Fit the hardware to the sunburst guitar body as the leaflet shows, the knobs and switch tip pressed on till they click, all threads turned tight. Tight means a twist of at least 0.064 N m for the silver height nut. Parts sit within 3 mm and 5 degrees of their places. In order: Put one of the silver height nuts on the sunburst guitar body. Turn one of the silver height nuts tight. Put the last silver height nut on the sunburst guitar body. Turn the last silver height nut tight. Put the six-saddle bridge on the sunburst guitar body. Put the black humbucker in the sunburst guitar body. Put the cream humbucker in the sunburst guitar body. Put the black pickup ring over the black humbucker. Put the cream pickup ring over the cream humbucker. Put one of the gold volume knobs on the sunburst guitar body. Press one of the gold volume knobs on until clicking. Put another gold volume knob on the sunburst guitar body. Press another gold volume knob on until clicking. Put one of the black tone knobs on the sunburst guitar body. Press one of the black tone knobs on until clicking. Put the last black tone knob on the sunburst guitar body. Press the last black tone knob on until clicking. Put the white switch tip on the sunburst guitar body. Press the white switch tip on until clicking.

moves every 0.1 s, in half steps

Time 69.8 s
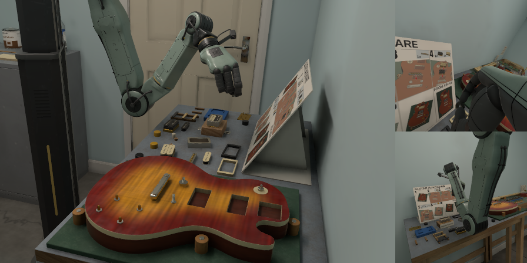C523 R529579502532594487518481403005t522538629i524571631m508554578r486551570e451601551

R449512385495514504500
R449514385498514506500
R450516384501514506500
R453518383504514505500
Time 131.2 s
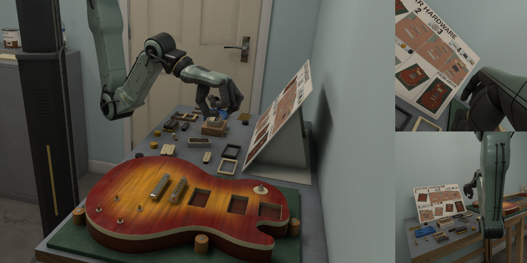C523 R521586481530592477587463468009t522536629i524576630m508553589r486549580e434604546

R500468500e499466502
R500456500e500458500
R500452500e502458497
R500452500e502458497
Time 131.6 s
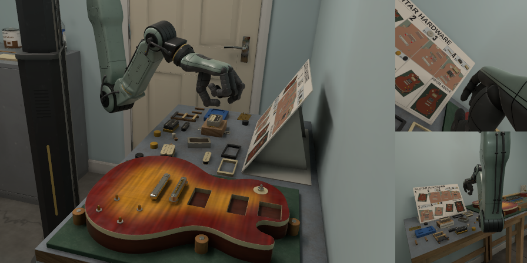C523 R521577481531592476587463468009t522536629i524576630m508553589r486549580e435595546

R500462500e498460503
R500478500e493468507
hold
hold
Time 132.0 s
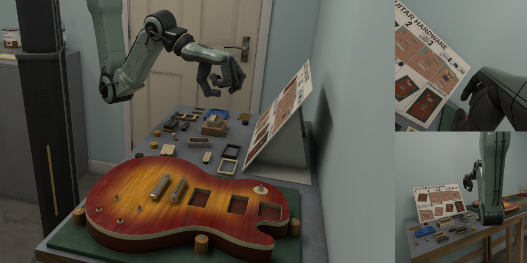C523 R521572481530592477587463468009t522536629i524576630m508553589r486549580e434588547

hold
hold
R500498500
B500500501
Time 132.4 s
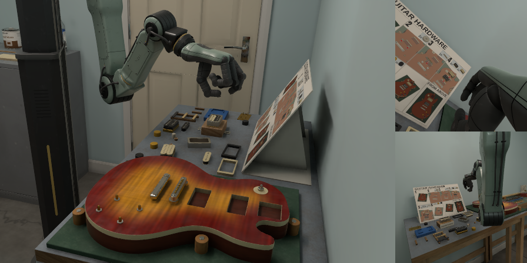C523 R521572481530592477587463468009t522536629i524576630m508553589r486549580e434589546

B499500506
B498500514
B498500522
B497500529
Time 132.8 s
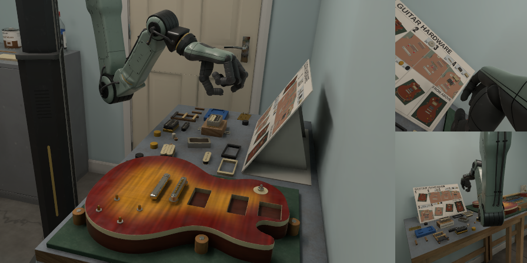C523 R524572487532592478589463472009t522536629i524576630m508553589r486549580e434589547

R500500503 B496500536
B495500542
B494500548
B494500553
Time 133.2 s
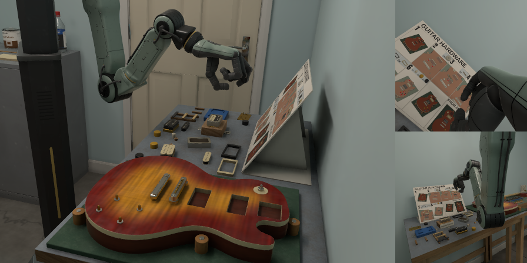C523 R529572501534592482591463482009t522536629i524576630m508553589r486549580e432589551

R502498501 B493500557
B493500560
B492500563
B492500565
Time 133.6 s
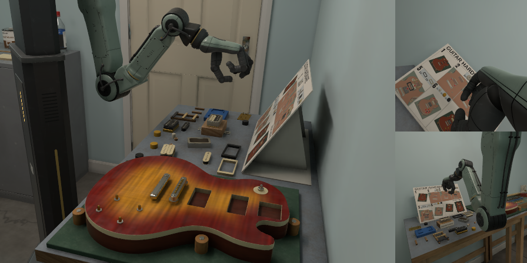C523 R534572527537592489593463502009t522536629i524576630m508553589r486549580e429589555

B492500567
B492499567
B492499566
B493499564
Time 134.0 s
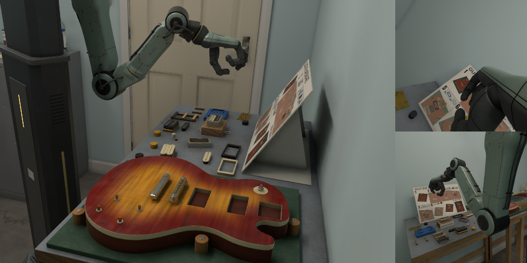C523 R533572553538592497591463521009t522536629i524576630m508553589r486549580e425589559

B493499562
B493500558
B493500554
B494500550
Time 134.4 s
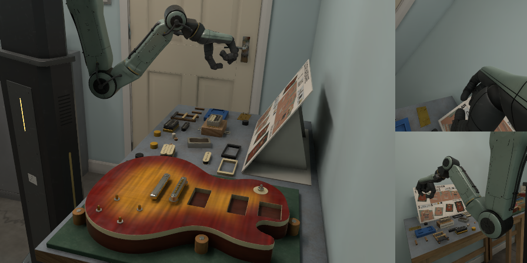C523 R529572573538592503586463535009t522536629i524576630m508553589r486549580e421589562

B495500544
B495500538
B496500531
R500500497 B497500524
